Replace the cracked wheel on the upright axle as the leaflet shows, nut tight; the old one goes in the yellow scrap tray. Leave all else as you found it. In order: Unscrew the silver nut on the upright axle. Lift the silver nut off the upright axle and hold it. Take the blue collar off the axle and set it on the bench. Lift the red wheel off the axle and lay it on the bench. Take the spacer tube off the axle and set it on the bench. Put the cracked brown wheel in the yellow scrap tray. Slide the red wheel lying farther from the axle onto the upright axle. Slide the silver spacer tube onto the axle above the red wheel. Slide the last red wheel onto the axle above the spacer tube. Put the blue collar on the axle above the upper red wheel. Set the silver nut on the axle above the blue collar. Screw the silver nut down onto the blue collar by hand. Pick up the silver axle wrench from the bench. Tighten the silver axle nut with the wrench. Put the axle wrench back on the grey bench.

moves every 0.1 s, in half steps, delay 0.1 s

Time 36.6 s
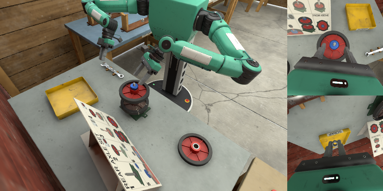C546 R438653468473578444571477433018e405610578 L494636403440577477465500593063e615615397

L484532494
L495518497e496506501
Le500500500
hold
L500498502500498500460
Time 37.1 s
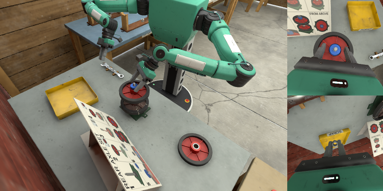C546 R438652468473578444571477434018e405610578 L489644401440577477465500593063e612618397

L500496502500498500460
L502498501500500500460
L502498501500502500490
L502498501500500500490
L502498501500500500490
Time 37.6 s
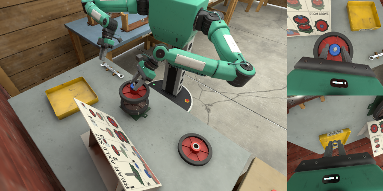C546 R438653468473578444571477434018e405610578 L489644401440577477464500593041e612618397

hold
hold
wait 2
L502476501
L502452501
L508426500500498500500
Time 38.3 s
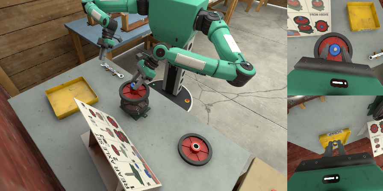C546 R438653468473578444571477434018e405610578 L489641401440577477464500593041e612617397

L522420497500496500500
L555448491500490500500e539472501
L586490483500484500500e580490507
L604516479500480502500
L606526480500480500500
